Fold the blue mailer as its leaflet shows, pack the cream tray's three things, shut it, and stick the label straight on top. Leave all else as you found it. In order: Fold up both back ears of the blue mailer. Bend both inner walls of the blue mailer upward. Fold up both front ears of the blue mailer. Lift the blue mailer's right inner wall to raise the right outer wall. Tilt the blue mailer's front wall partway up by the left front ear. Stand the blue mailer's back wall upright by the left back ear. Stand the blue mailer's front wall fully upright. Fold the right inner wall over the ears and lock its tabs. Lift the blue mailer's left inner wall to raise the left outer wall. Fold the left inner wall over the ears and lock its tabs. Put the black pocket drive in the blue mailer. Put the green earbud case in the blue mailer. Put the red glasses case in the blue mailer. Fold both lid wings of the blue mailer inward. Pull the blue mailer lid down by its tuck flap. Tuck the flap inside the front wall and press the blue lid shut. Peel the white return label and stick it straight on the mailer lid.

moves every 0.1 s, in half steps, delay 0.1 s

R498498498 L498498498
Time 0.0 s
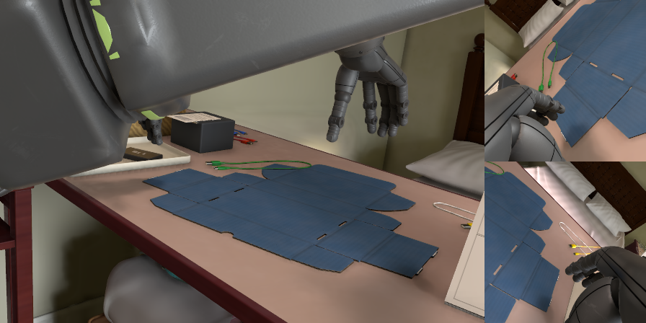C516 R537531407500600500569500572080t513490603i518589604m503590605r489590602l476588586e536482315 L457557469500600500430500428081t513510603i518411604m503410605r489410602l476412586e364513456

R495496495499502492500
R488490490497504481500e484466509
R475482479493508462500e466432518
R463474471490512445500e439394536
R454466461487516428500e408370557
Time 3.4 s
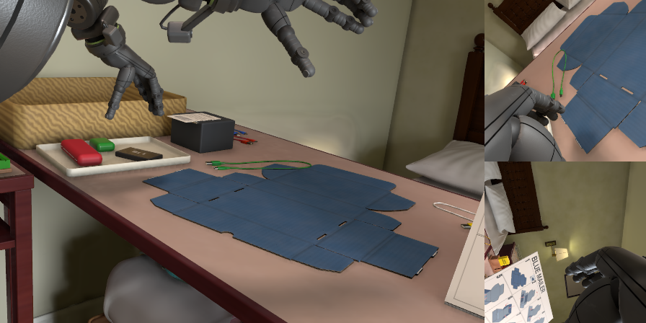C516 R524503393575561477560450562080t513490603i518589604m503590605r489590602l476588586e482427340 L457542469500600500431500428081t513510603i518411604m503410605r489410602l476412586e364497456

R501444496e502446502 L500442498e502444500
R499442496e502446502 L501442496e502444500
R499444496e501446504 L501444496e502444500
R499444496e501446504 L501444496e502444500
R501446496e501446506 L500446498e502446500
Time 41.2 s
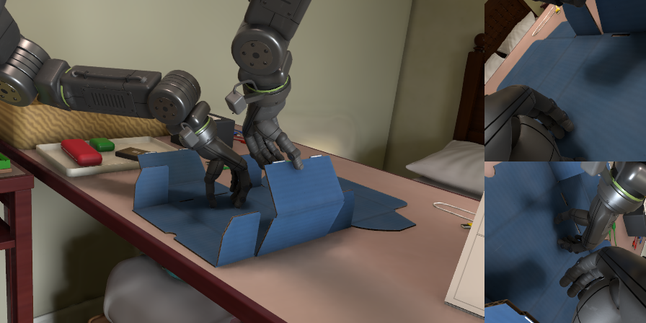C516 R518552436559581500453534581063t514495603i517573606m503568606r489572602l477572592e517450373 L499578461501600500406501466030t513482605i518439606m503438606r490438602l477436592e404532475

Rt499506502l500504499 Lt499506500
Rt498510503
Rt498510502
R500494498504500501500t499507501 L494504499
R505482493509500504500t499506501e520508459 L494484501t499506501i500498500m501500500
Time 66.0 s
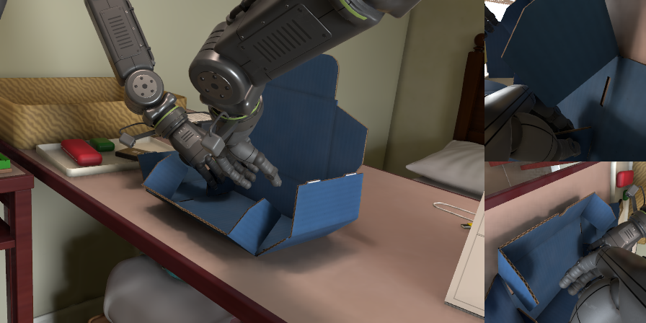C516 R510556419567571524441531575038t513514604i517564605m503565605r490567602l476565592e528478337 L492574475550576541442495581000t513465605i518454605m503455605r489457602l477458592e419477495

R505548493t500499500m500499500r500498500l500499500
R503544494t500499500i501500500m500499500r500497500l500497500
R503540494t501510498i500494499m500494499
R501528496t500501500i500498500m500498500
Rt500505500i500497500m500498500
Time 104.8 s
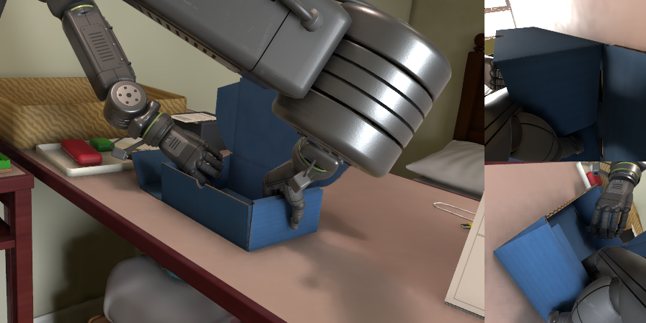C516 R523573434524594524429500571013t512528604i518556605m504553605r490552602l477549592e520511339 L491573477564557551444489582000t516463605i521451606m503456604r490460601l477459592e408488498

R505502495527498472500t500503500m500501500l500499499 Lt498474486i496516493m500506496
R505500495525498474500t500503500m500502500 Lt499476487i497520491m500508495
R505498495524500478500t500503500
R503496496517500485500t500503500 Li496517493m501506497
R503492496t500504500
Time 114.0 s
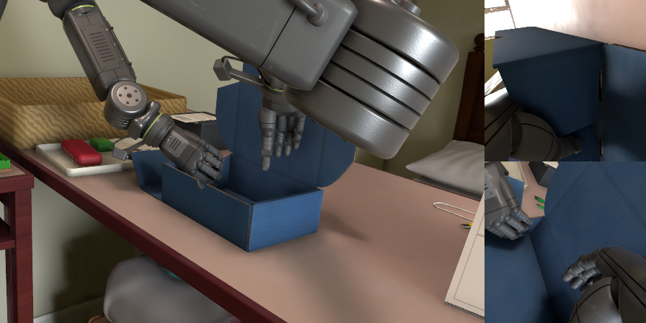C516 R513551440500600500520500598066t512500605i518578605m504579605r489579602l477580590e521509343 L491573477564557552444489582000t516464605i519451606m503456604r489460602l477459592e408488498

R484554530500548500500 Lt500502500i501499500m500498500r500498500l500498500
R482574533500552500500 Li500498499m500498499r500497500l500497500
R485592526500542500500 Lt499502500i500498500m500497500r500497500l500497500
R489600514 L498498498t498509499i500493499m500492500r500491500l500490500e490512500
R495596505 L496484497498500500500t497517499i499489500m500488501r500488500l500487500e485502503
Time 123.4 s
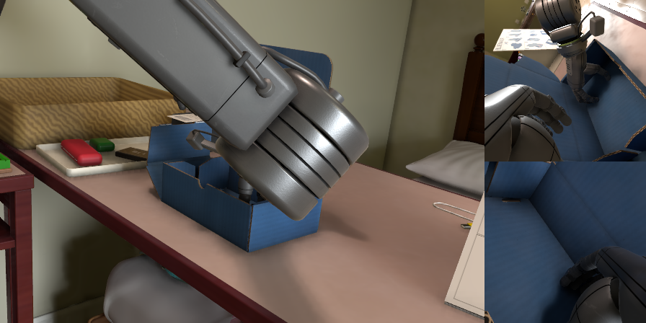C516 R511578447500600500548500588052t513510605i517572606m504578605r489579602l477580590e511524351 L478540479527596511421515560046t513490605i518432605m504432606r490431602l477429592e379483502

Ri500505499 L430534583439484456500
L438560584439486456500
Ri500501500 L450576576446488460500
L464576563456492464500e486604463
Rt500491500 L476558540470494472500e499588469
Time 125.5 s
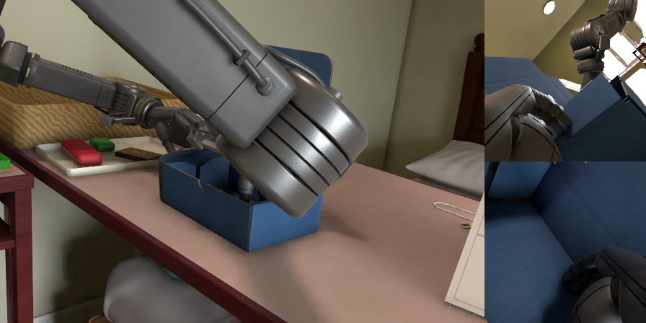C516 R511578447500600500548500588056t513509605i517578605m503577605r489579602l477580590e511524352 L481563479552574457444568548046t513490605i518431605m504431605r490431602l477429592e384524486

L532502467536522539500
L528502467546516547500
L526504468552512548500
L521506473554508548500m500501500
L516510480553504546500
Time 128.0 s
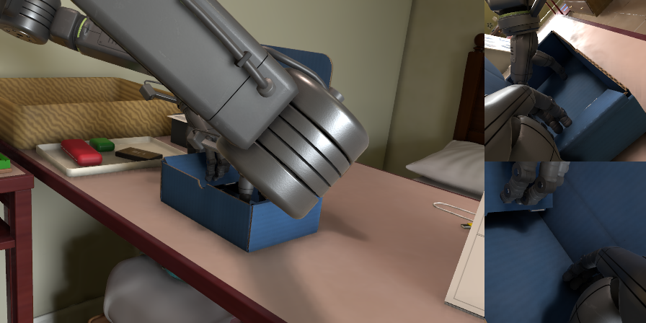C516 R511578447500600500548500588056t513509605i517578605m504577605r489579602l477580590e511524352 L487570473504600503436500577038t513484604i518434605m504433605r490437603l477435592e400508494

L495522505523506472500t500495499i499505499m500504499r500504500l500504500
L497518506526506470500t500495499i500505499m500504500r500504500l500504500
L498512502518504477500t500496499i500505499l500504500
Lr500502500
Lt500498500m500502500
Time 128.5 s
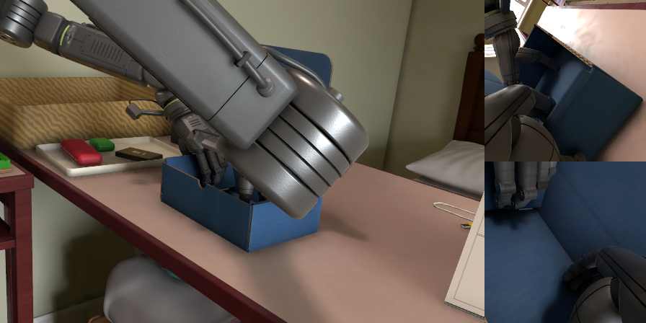C516 R511578447500600500548500588055t513510605i517578605m504577605r489579602l477580590e511524352 L487573475521596516439500579027t513477603i518438605m504438605r490442603l477440592e394510494

Lt500496500i499506500m500502500r500502500l500501500
Lt500494499i499507500m500503500l500501500
R500500498500500500500 L500500498t500493498i500508499m500503499r500502500l500502500
Lt501491498i500509499m500504499r500503499l500503500
Lt501489497i500509498m500504499
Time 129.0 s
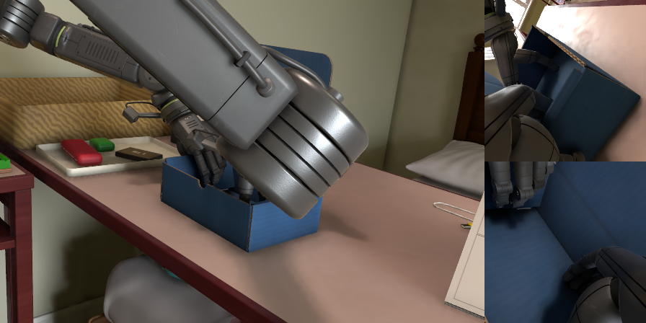C516 R511578447499600500548501588057t513508605i517578605m504578605r489579602l477580590e511524352 L486573474524596518439501579024t513476604i517439605m504440605r490444603l477442592e393510494

Lt501488497
Lt501486496i500509498
Rt500499500m500501501 Li500510498m500503499r500501500
Rm500502501 Lt501487496i500509498l500501500
Lt501492498i499507499m500502500
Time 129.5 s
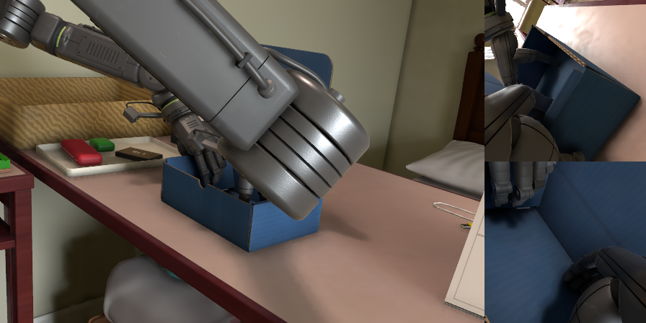C516 R511578447500600500548500588065t513501605i517578605m503578605r489579602l477580590e511524352 L487573475523596518439500579021t513476604i518441605m504442605r489445602l477445592e393510494

R498502498 Lt501496499i499504499m500501500
R499508496 L500500500t501498500m500500501
R499514494 L500502500t500499500i500503500
R499514494 Lt500499500
Lt500499500i500502500
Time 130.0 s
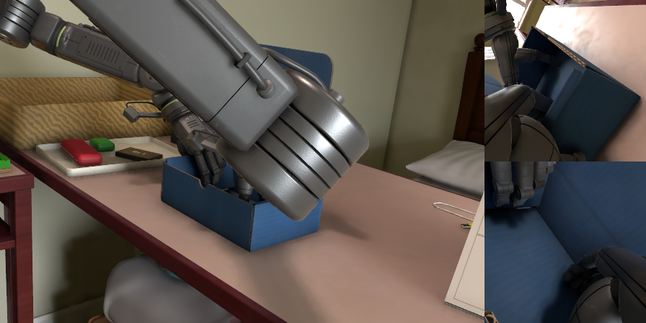C516 R511578446500600501548499588066t513500605i517578605m504580605r489579602l477580590e511524351 L487573474523596518439500579024t513477604i517440605m504442606r489446602l477446592e394510494

R501514496498500500500 Lt501500500m500500499
hold
Rm499499501
Rm499499501 Lt500499500
L500504502507502493500t500491498i500506499m500503500
Rm499498501 L497504504515504482500t501480493i500511497m500506498r500502500
L497506506521504475500t503471488i500517495m500508498r500503499
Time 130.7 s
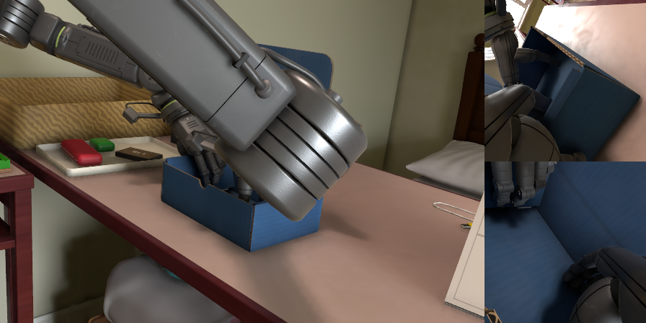C516 R511578447500600501548499588066t513500605i517578605m503580605r489579602l477580590e511524351 L487573475527594520440500580021t514475604i518441605m504443605r489446602l477446592e393510494

L497506508524502470500i499517495m500507497r500504499
L499502506521500471500i499518494m500508497r501505499l500501500
L499500504521500471500t502477490
L502496502516500479500i499518494m500509497r501505498l500502500
Rt500499499m500497501 L502494502r500506498
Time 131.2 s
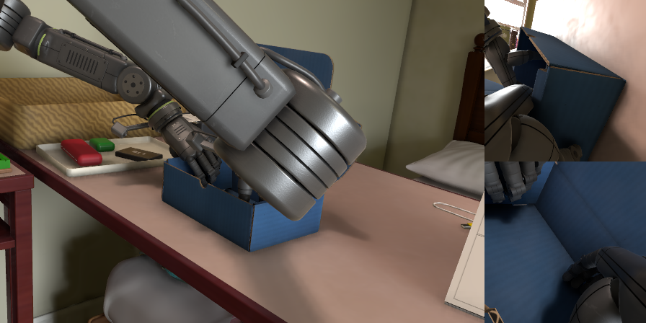C516 R511578447500600500548499588066t513500605i517578605m503580605r489579602l477580590e511524351 L486574476544584533440500580013t514470602i518443605m503445604r490448602l477447592e386512493

L502492502
hold
L500492500
L500492500t501477489i499518494m501508497l499501500
hold
Rt499500501m500496502
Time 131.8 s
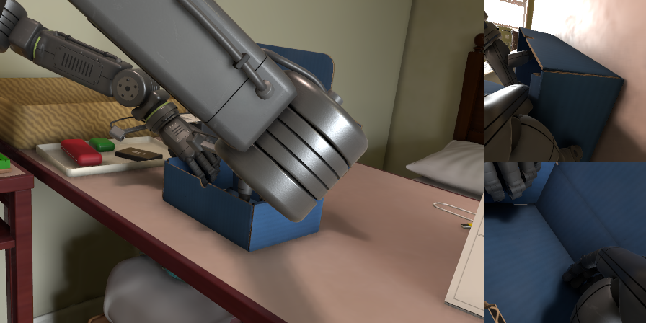C516 R511578447501600501548499588067t513500604i517578605m503580605r489579602l477580590e511524351 L487573476546582534441500580012t514470603i519444605m503446605r489449602l477448592e385512493

hold
Rt498500501
L500498500t501479491i498517495
Rt498500500 L502506500t500481492i498516495m500507498
L502514498t500482493r501504499
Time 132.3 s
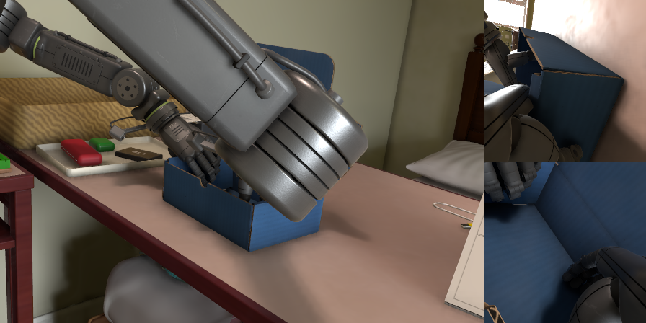C516 R511578447501600501548499588066t513500605i517578605m503579606r489579602l477580590e511524351 L487573476546582534440500580012t514470603i519444605m504446605r489449602l476448592e385512493

Rm500496501 L502520498t500483493i499515495
R499514494 L502526500i499513496m500505498
Rm501495500 L502528500r500503499
Rt498498499 L502530500t503483494
Rm501494500 Li500509497
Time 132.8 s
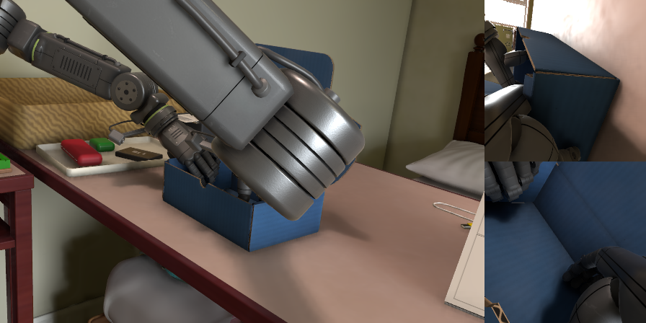C516 R511578446501600501548499588065t513502605i517578605m503580606r489579602l477580590e511524352 L486575476546582534440500580008t511470603i517449604m503449604r490451602l476448592e386513493

Rm501494500
Rt498497500 Lm500501500
Rt497496500m501494500
Li500505498
Rm500495500
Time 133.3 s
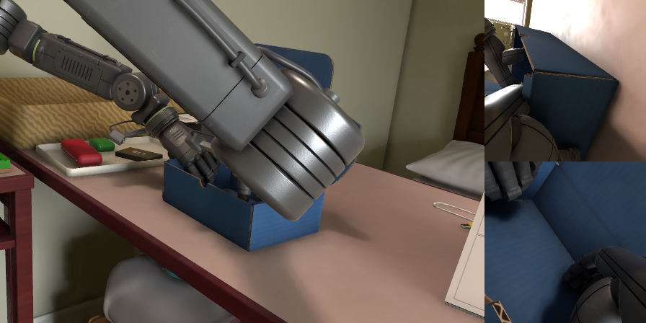C516 R511578446501600501548499588064t513502605i517578605m504578605r489579602l477580590e511524352 L486575476544583535439499579006t510470603i517452603m503451603r490452601l476448592e386513493

Rt497495499 Lt504483493
Rt497494499 L502518500t505477489i500509497m500502499r500501500
Rm500497501 L502510500t505476489
L504502501i499509496
Rt499497499 L504494501r500502500
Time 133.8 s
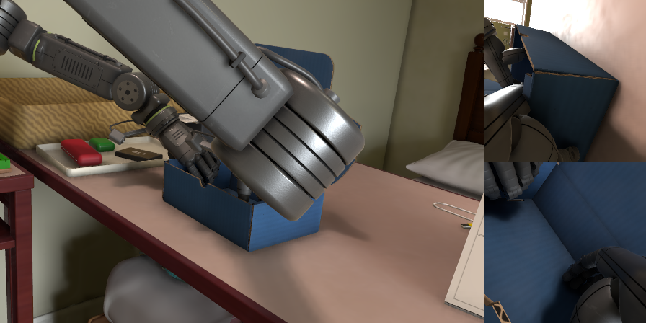C516 R511578446501600501548499588066t511498604i517578605m504577605r489579602l477580590e511524351 L486575476544583535439499579005t511469603i518452604m503452603r490452601l476448592e386513493

Rm499498501 L504490499t505477489
Rt500499500m499499501 L502490498
Rt500500501m499500502 Lt504475488i500513495m500505498r500504499l500503500
Rt500501501m500501502 L501492496l500504500
Rt501502500m500502502 Lt503475488m500506498
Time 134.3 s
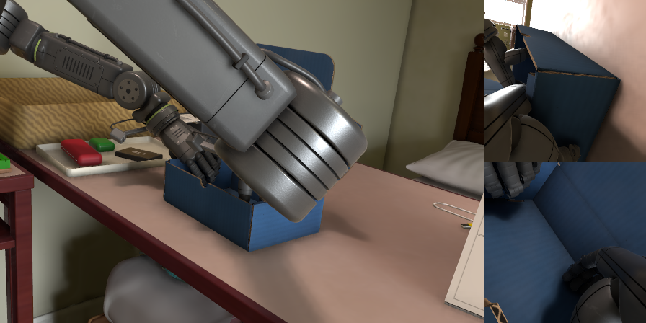C516 R511578447501600501548499588068t511497604i517578605m503575604r489579602l477580590e511524351 L487575477545582535440499580004t512468603i517452604m503451603r489452602l476449592e386513493

Rt501502500 Lr501505498
Rt501503500m500503502
Lt502475487m501505498
Rm499503502
Rt502504500m499504502
Rt502504501 L501498496
Rm499505502 L501502496t501476488i499512495
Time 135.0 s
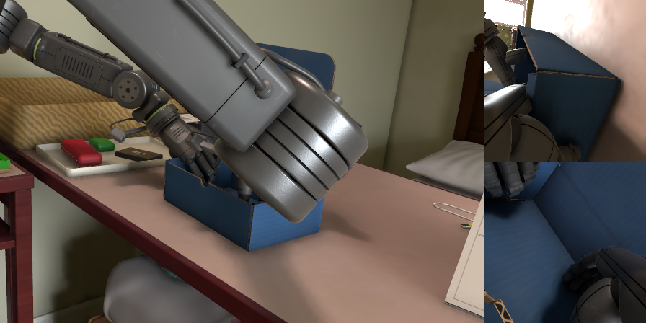C516 R511578446501600501548498588066t512499604i517578605m503577605r489579602l477580590e511524351 L487574477545582535440499580004t512469603i518452604m504452604r490453602l476452592e386513493

Rt502504501 L499510496
L498516498
Rm499506501 L498520498
L498524498
Rt502503500 L498528498t502476489i498510496m500503499
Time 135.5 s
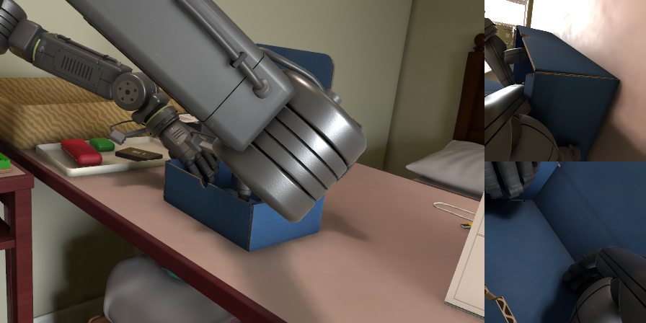C516 R511578446501600501548499588065t512501605i517578605m503578606r489579602l477580590e511524351 L487575477546582535440500580004t511469603i519453604m504453603r490453602l477452592e386513493

Lt505476489i498510496r500503499
hold
Rt503502500
Rm499505500
hold
Rt503501500 Lt504478491i500509496
Rt502501501 L500526500t502490497i500504499m500501500r500501500
Rt502500501 Lt501500500i500499500m500499500r500499500
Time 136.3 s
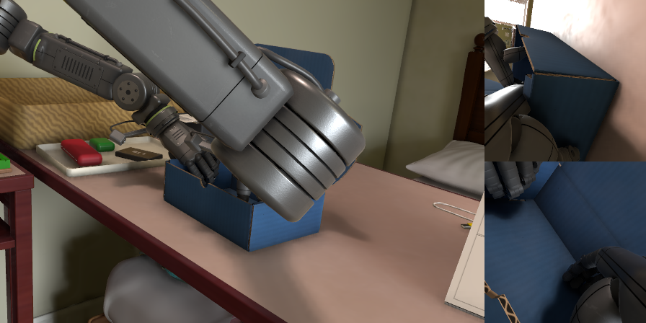C516 R510578446501600501548499588065t513501604i517578605m503579605r489579602l477580590e511524351 L487575476545583534439500580004t510470603i517453604m504453604r489453602l477452592e386513493

L500528500t500501500l500499500
Rm500504501 L500530502t501501500i500498500m500498500r500498500l500498500
L500530502t501500499i500497500m500497500r500497500l500497500
Rt502500500m500503501 L497528504t501501499i500496500m500496500r500496500l500496500
Rt501499500 L497528504i500498500
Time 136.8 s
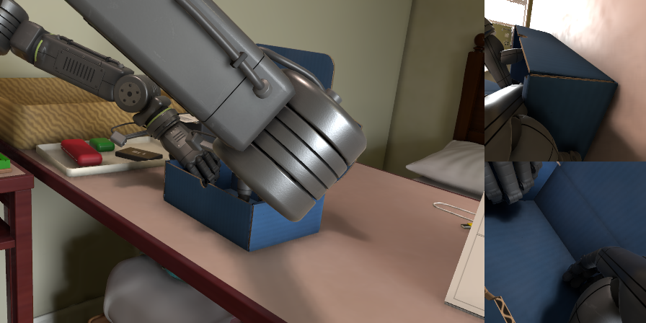C516 R511578446500600500548499588065t513501605i517578605m503580605r489579602l477580590e511524351 L487576476544583533440500580011t510474604i517451604m504451604r489451602l477451592e387514493

Ll500498500
L497520506
Rm499502501 L497510504
Rt500498500 L499506504t501499500
L499506504t501498500
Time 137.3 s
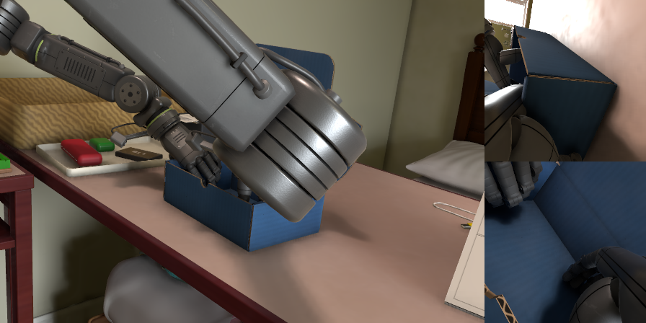C516 R511578446501600501548499588065t513501605i517578605m503579605r489579602l477580590e511524351 L487576476544583533440500580015t510476603i517449604m504448604r489448602l477447592e387514493

L499512504
Rm500503501 L498522502
L498526502
L498528502t500498499
Rt500499499 L497528504
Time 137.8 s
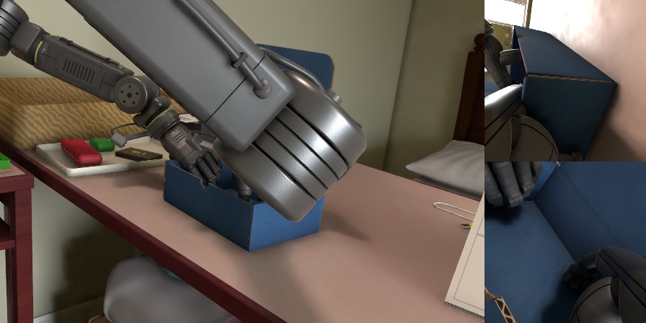C516 R511578446501600501548499588066t513500605i517578605m503579605r489579602l477580590e511524351 L487576476545583534440500580015t511475603i517449604m504448604r489448602l477447592e387514492

hold
Lt501497499
Rt499498500 Lt501496499
Lt501495499
Rm499501501
R500510500 L497518506503500496500t503501500i500494501m500494501r500492500l500492500
R500502498 L497498506500500502500t503508501i500487501m500488501r500486500l498485500
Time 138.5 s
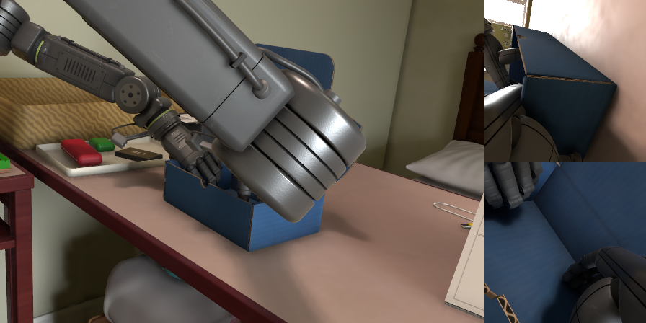C516 R511578446501600501548499588066t513501605i517578605m503579605r489579602l477580590e511524351 L487577475544584533440500580015t510475603i517449604m504448604r489448602l477447592e388514492

R502488498 L497472506493496507500t504517501i500482501m500484501r500481500l500483500
R502470498 L499438506485486516500t502522501i500480500m500482500r500485501l500484499
R500450498t500501500 L500408502473476524500t500520500i501482500m500483500r500483500l501486498
R496434497t500501500m501499499 L499396496463460534500t499513500m500487500l501491498
R495430495m501498499 L498400498454444539500
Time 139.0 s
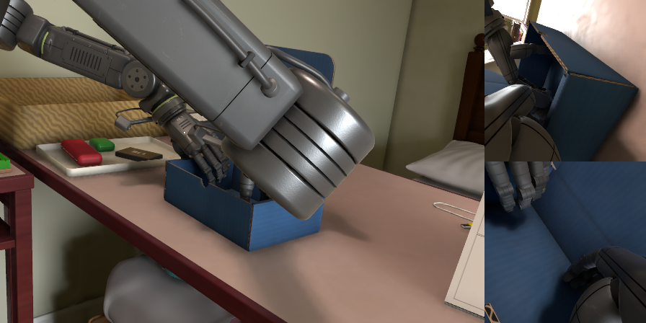C516 R511573446500600500548500588067t513499604i517578605m503581606r489579602l477580590e512522351 L487568477532591527433501574064t513499604i518422605m503423605r489423603l476422591e388509495

R498430498 L491412503453432536500i500498500l500497499
R503430496e520470502 L479430513458422529500e494470513
R506430489e521468496 L459452525469412517500
R508428477500502500500e523466484 L441468532478406508500
R516432458500504500500 L428480536486402501500
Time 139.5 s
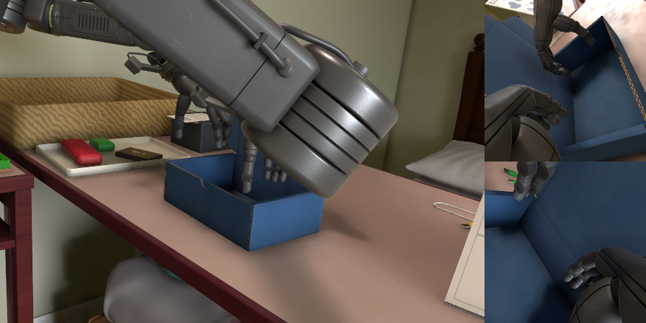C516 R511561446500600500548500588066t513500604i517578605m503579605r489579602l477580590e515518350 L483553478505599509407501538072t513503604i518419605m503418605r489419602l477418589e387504497

R527438440500506500500 L426484539490402500500
R536446427500506500500 L427488546492402499500
R539450420500506500500 L426494560492402499500
R541452418500506500500 L425504586492402499500
R539452418500506502500 L424514614492402497500
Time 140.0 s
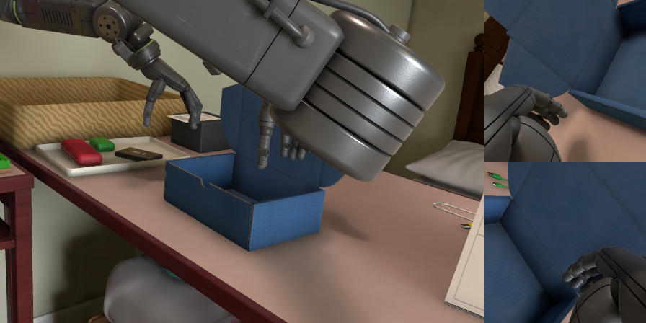C516 R517548434500600500551499586066t513500604i517578605m503579605r489579602l477580590e520511340 L469550487500600502404501471072t513503604i518419605m503418605r489419602l477418589e373502497

R539454418498506502500 L426522641494406497500
R536456423498506500500 L428532654495412495500
R533462431498506500500 L434548651497420495500
R527468442500506500500 L442562632496432497500
R520474457 L462572587498456498500e509516497
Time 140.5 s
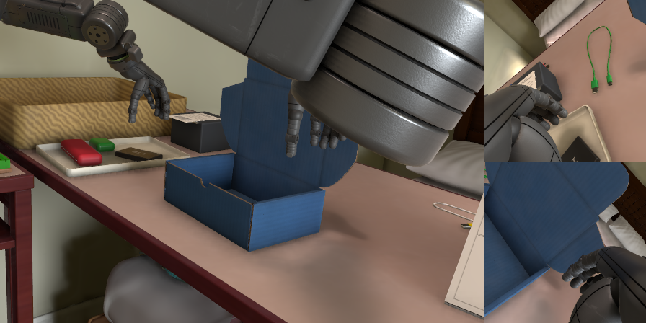C516 R525539419500600500555500584066t513500604i517578605m503579605r489579602l477580590e521504324 L455555513504600498441500419072t513503604i518419605m503418605r489419602l477418589e364499495

R516482468e499476471 L478568543500476500500e513520496
L491548515
hold
hold
hold
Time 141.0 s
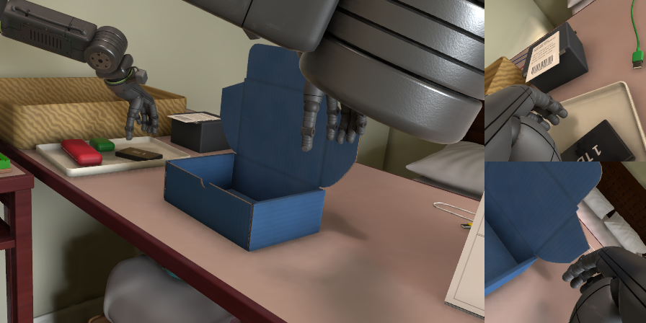C516 R528535413500600500556500583066t513500604i517578605m503579605r489579602l477580590e520500318 L450566524505600498458500409072t513503604i518419605m503418605r489419602l477418589e365502494

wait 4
R499498496 L500498500
hold
hold
hold
L498514498
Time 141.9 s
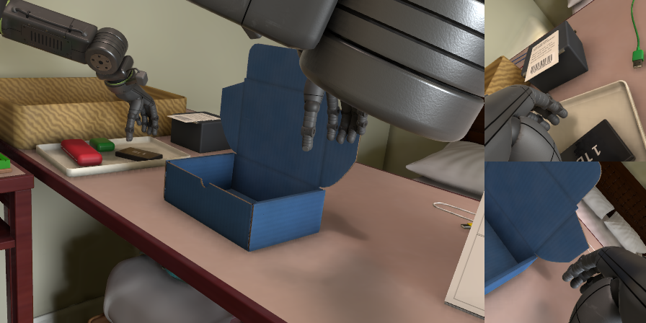C516 R528535412500600500556500583066t513500604i517578605m503579605r489579602l477580590e520499317 L450566525504600498458500409072t513503604i518419605m503418605r489419602l477418589e365502494

L498530500
L498542500
L498546500
L498544498
L498538498
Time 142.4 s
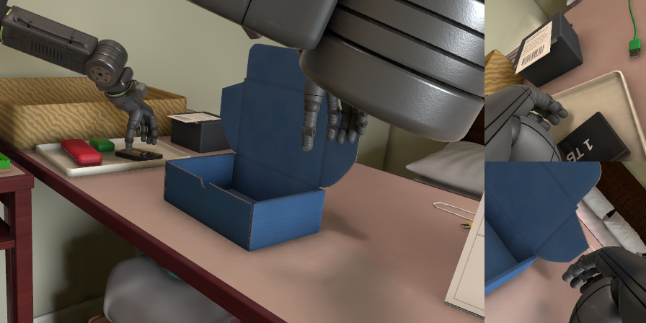C516 R528535412500600500556500583066t513500604i517578605m503579605r489579602l477580590e520499317 L450573525504600498458500409072t513503604i518419605m503418605r489419602l477418589e366505494

L498526498
L498514498
hold
hold
hold
Lt500494500i500505500m500505500r500505500l500504502
